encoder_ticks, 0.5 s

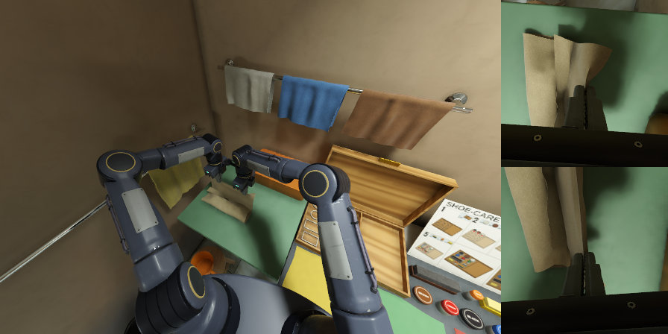R joints -31 72 19 57 -36 70 -17, 499 169 99, 1 1 -100, 96 -26 0, 2. L joints 41 51 53 83 -62 74 -81, 537 313 99, 1 -1 -100, 96 -26 1, 2. Torso joints 578. Base. Head 15 45. Camera 52 23 735, 68 18 -71, 26 -97 0
1694,2863,2268,2697,1638,2847,1849,2,2516,2632,2646,2988,1341,2886,1126,2,578,0,0,2048,2218,2561

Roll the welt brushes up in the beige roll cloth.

1692,2855,2270,2703,1640,2850,1853,3,2519,2622,2650,2994,1347,2890,1125,3,578,0,0,2048,2219,2560
